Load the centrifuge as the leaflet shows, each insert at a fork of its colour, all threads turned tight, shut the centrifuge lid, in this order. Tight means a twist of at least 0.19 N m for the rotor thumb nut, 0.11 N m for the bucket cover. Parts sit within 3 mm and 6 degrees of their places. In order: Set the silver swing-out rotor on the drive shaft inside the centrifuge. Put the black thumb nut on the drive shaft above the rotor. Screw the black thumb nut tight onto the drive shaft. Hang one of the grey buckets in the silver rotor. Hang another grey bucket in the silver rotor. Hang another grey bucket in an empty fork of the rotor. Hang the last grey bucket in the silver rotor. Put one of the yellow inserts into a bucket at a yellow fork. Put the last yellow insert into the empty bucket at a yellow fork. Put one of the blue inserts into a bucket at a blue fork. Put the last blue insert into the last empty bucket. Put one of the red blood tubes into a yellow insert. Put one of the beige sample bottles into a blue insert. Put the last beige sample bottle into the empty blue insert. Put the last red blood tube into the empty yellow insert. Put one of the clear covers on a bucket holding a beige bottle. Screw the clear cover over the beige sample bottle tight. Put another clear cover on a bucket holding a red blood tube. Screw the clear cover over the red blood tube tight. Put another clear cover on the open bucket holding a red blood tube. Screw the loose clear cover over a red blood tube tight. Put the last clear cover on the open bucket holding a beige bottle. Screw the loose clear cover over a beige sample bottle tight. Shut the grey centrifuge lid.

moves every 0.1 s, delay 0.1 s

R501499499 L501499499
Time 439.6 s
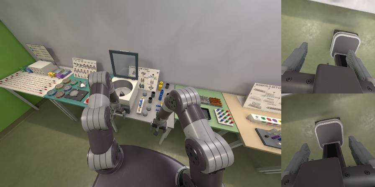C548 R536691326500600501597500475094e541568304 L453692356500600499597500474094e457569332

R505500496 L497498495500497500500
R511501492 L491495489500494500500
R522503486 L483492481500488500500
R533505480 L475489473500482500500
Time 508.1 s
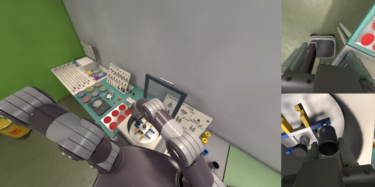C548 R496696350511599510435500576047e516588305 L397672299500600500542500591094e428553286

R501515499
R501512499
R501511499
R500509499
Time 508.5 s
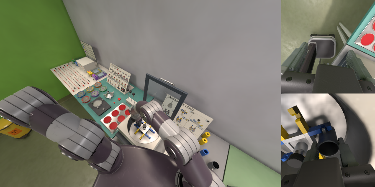C548 R496704350511599510435500576047e515594307 L397672299500600500542500591094e428553286

hold
hold
R501500499501500500513
hold
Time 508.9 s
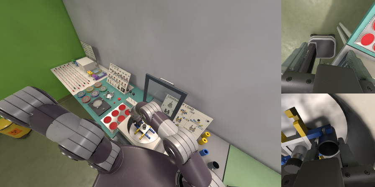C548 R496706350511599510434499576047e514596307 L397672299500600500542500591094e428553286

hold
hold
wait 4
R502499499
hold
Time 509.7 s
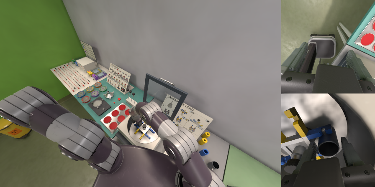C548 R496706350511599511434499576060e514596307 L397672299500600500542500591094e428553286

hold
hold
R500491499
R501481499500501501500
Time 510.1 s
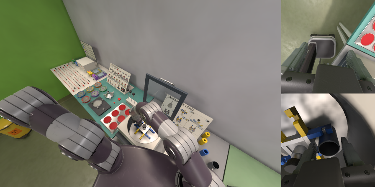C548 R496706350511599511435499576060e515596307 L397672299500600500542500591094e428553286

R503471498500502501500
R506464496499503500500
R516465490499509500500
R527470484498514501515
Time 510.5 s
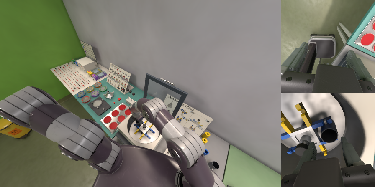C548 R498693349511599510438498578060e517586305 L397672299500600500542500591094e428553286

R538479478498515501500
R546487475498515501500
R550493474498514501500
R550496475498512501500
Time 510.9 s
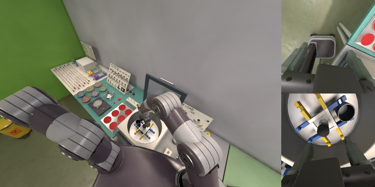C548 R515685340510599506457499590075e526573301 L397672299500600500542500591094e428553286

R550498475498512501500
R550498474499512501500
R551498474499512501500
R550498475499512501500
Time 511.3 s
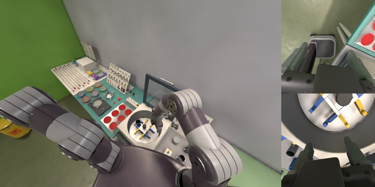C548 R534684331508600503471499596075e539566298 L397672299500600500542500591094e428553286

R550501475499512501500
R550505475499512501500
R549509476499512501500
R548514478500512501500
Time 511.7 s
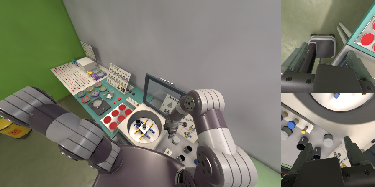C547 R558685319506600501491500600075e553562297 L397672299500600500542500591094e427553286

R547519479500511501500
R546523480500510501500
R544527482500510501500
R543530483500510501500
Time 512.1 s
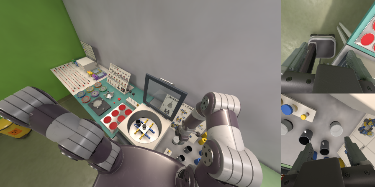C547 R578695311503600500507500600075e570568298 L397672299500600500542500591094e427553286

R542531484500510501500
R542531485500510500500
R539531486500509500500
R534529487501508500500
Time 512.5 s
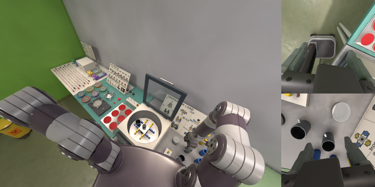C548 R596709303501600499522500597075e588581296 L396672299500600500542500591094e427553286

R523524492501505500500
R512518496500503500500
R505510499
hold
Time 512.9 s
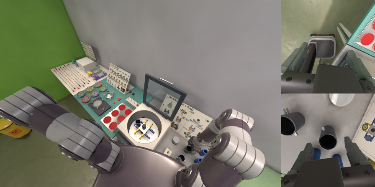C547 R604719300499600500529500596075e599592294 L396671300500600500542500591094e427553286

hold
hold
R501503499
R501508499
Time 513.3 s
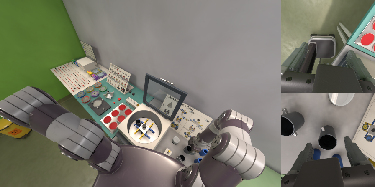C547 R604719300500600500529500596075e599593294 L396672300500600500542500591094e427553286

R500511499
R500512499
R500511499
R500507499
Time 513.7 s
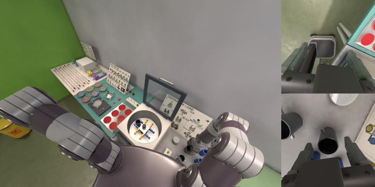C547 R604724300500600500529500596075e599597294 L396671299500600500542500591094e427553286

R500503499
hold
hold
R500500500500500499468
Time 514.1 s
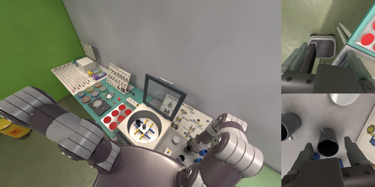C547 R604725300500600500529500596075e599599294 L396672300500600500542500591094e427553286

hold
hold
R500499499
hold
R501499500500500500495
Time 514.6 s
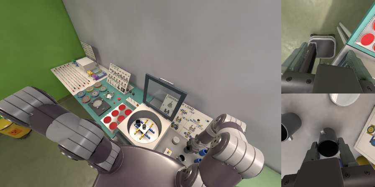C547 R604726300501600500529500596047e597600293 L396672299500600500542500591094e427553286

hold
hold
hold
hold
R499491499
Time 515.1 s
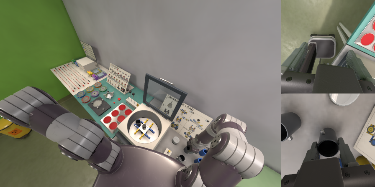C547 R604726300501600500529500596047e597600293 L396671299500600500542500591094e427553286

R498481499
R490471501500502501500
R479463503500504501500
R469461504500506500500
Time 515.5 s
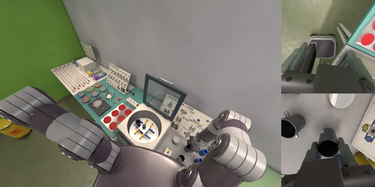C547 R601716301500600500531500595047e596592293 L396671300500600500542500591094e427553286

R462462504500508500500
R460463505500508501500
R459464505500508501500
R460464505500508501500
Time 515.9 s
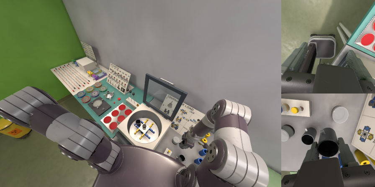C547 R585699304501600500541499591047e582575294 L397672300500600500542500591094e428553286

R460464505499508501500
R459466505499508501500
R458467505500508501500
R457470505500508501500
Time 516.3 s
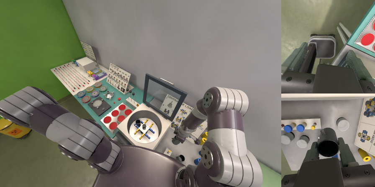C548 R567683307501600500552499585047e566559295 L396672299500600500542500591094e427553286

R454474506500509501500
R451479510500509501500
R449486513500509501500
R448495514499509501500
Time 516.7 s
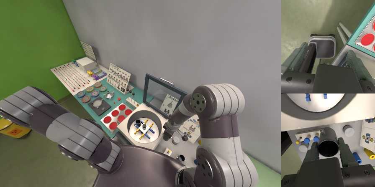C547 R547672311501600500563499578047e551550289 L397672300500600500542500591094e428553287

R448502514500509501500
R449509515500509501500
R450515514500508502500
R450520512500508502500
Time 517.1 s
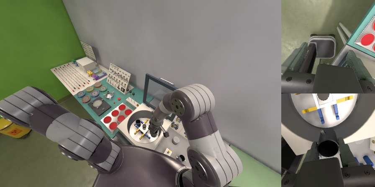C547 R527673316502600500572499569047e537553290 L397672299500600500542500591094e428553286

R451522511501508501500
R455523511501508501500
R461523509500507501500
R473520506500505501500
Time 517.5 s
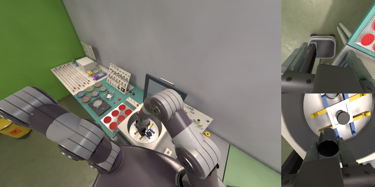C548 R504684322501600500581499559047e523564295 L397672299500600500542500591094e428553286

R485516503501503501500
R495509501
hold
hold
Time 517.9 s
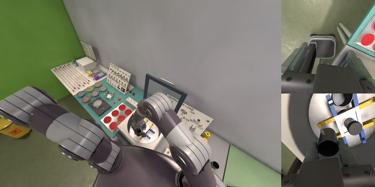C548 R498690323500600500583500556047e517571298 L397672299500600500542500591094e428553286

R500499499
hold
hold
R500504499
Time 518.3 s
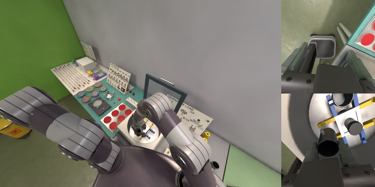C548 R498690324500600500583500556047e517571298 L397672299500600500542500591094e428553286

R499510498
R499516498
R500519500501500500500
R501520500
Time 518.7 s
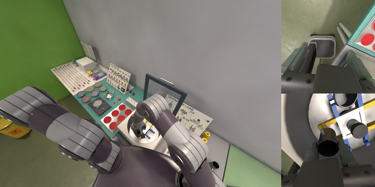C548 R497696323500600500583500556047e515575299 L397672299500600500542500591094e428553286

R501519499
R501516499
R501513499
R501511499
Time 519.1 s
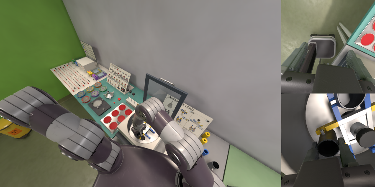C548 R497704323500600501583499556047e513582302 L397672299500600500542500591094e428553286

R501509499
R501505499
hold
hold
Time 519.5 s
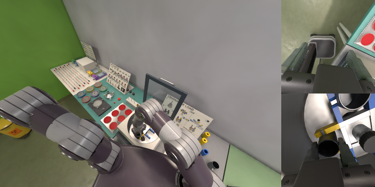C547 R497707323500600501583499556047e512585303 L397672299500600500542500591094e428553286

R501501499500500500513
hold
hold
hold
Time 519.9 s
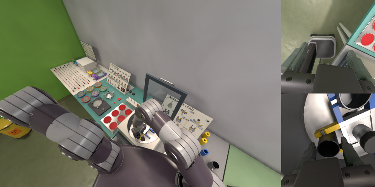C548 R497707323501600501583499556060e512585303 L397672299500600500542500591094e428553286

hold
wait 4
R500491500
R501483500499500500500
R505479498
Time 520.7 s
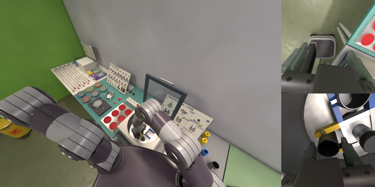C548 R497706323500600501583499556060e513584302 L397672299500600500542500591094e428553286

R510477496500500501515
R522477491
R535478487499499500500
R544479484499498499500
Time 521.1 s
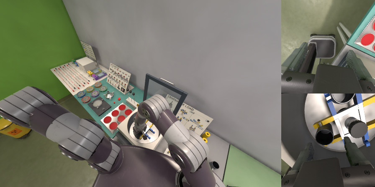C548 R502696322499600501583500556075e518575300 L397672299500600500542500591094e428553286

R547479483
R548482481500498500500
R549486480500498500500
R550492479499498499500
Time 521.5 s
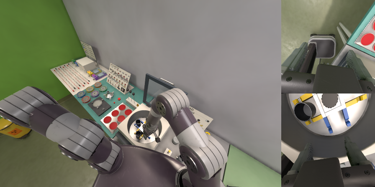C548 R521688315499600501581500559075e530564297 L397672299500600500542500591094e428553286

R550498478499497499500
R549506478
R548513479499498500500e535510515 Le501500500
R545519481
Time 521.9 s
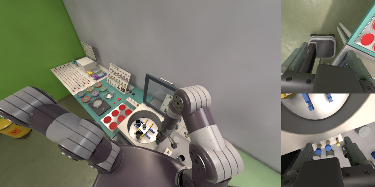C547 R543687306500600500579500561075e545561298 L397672300500600500542500591094e428553286

R544525482
R542529480
R540529479
R539530476
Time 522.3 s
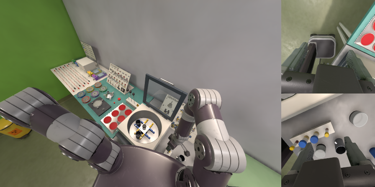C548 R562698298499600499578501562075e564572306 L397672299500600500542500591094e428554286

R538531476501500499500
R534530477
R529529479
R519524485
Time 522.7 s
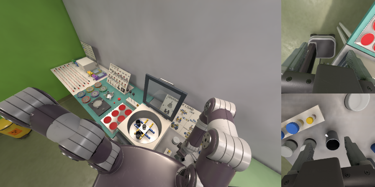C548 R578711288499600500578501563075e587587304 L396672299500600500542500591094e427554286

R510518492
R504510497
hold
hold
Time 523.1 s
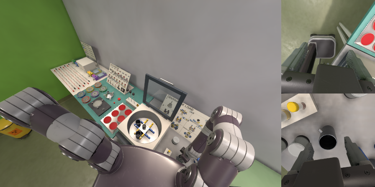C547 R583719284500600500578500562075e596596301 L396672300500600500542500591094e427554286

hold
hold
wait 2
R500500500
hold
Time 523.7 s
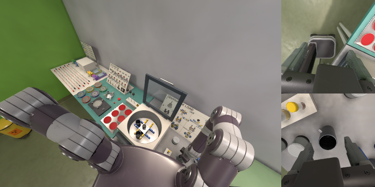C547 R583719284500600500578500562075e596596301 L396672300500600500542500591094e427554286

R500500499
hold
hold
R500504499 Le505503498
R500508499
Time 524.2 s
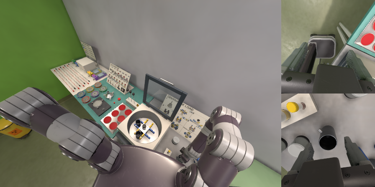C547 R583719284500600500578500562075e596596301 L396672300500600500542500591094e427554286

R501511498
R501512498
R500511499
R500508499
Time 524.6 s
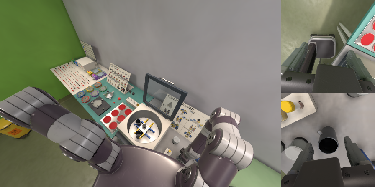C547 R583722284500600500578500562075e597600301 L396670300500600500542500591094e429553286

R500504499
hold
hold
R500499500500500501468
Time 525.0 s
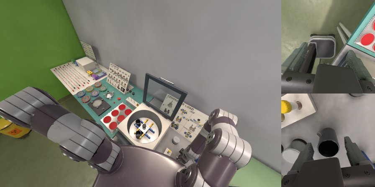C547 R583725284500600500578500562075e597602302 L396670300500600500542500591094e429553286

hold
R501500499500500500500
hold
hold
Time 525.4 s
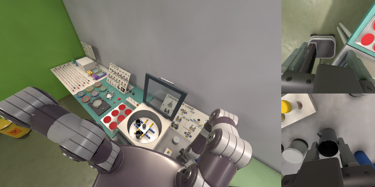C547 R584725283500600500578500562047e598602301 L396670299500600500542500591094e429553286

hold
R500492500
R499482501500499500500
R495471504500496500500
R489461508500492500500
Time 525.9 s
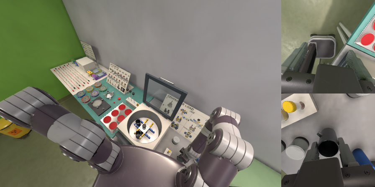C547 R583719284500600500577500564047e596598301 L396670299500600500542500591094e428553286

R481457512500488500500
R475457516500485500500
R473458518500483501500
R472459519500482501500
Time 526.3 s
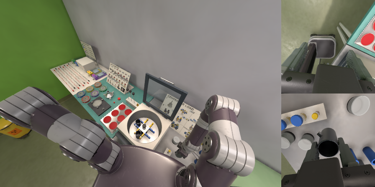C547 R574701290501600500564500577047e582578303 L397670299500600500542500591094e429553286

R472460520500482501500
R471461521500482501500
R469463522500482501500
R467466523500482501500e469472473
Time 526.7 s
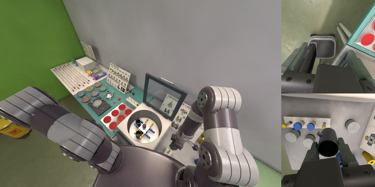C547 R561683299500600500541500591047e562559296 L397670300500600500542500591094e429553286

R466470525500481500500e473481477
R462475527500480500500
R459484529500480501500
R458494531500480502500
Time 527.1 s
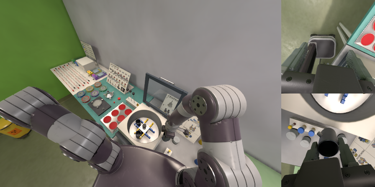C547 R545671310501600500513500599047e550549286 L397670300500600500542500591094e429553286

R459508530500480501500
R462521527500481501500
R471532520501484501500
R480536513501487501500
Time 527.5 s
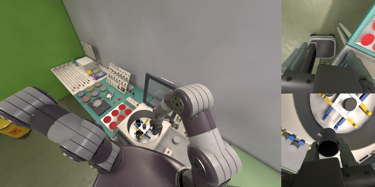C548 R527676322501600499484501599047e539555293 L397670299500600500542500591094e429553285

R489530507501492501500
R496521503501497501500
R500511500
hold
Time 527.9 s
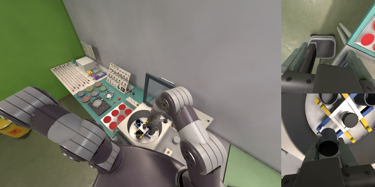C548 R523688325500600500475500597047e533566301 L397670299500600500542500591094e430553285

hold
hold
R501504499500499500500
R502510498
R502516498
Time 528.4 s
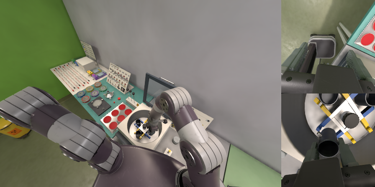C547 R523689325500600500474500597047e533567302 L397670299500600500542500591094e429553286

R501519499500500501500
R501520499
R501518500
R501515499
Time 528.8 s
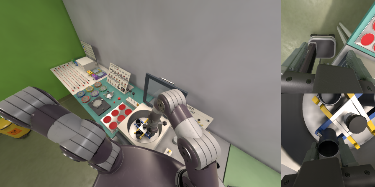C548 R523698325500600500474500597047e532574306 L397670299500600500542500591094e429553285

R501513498
R501511499
R501508500
R501504499
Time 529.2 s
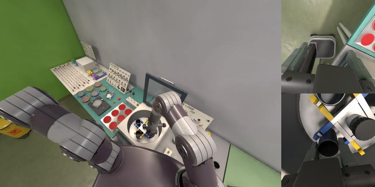C548 R523704325499600500474500597047e531580309 L397670299500600500542500591094e429553285

hold
hold
hold
R501501499500500500513
hold
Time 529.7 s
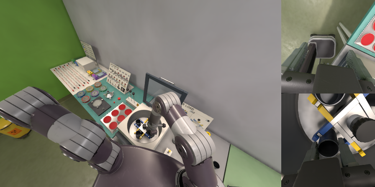C548 R523705325499600500474500597047e530581309 L397670299500600500542500591094e429553285

hold
hold
hold
hold
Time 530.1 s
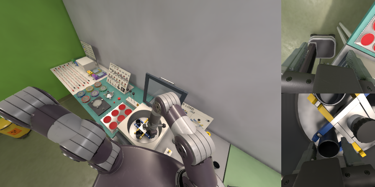C548 R523706325500600500474500597060e530581309 L397670299500600500542500591094e429553285

hold
hold
hold
hold
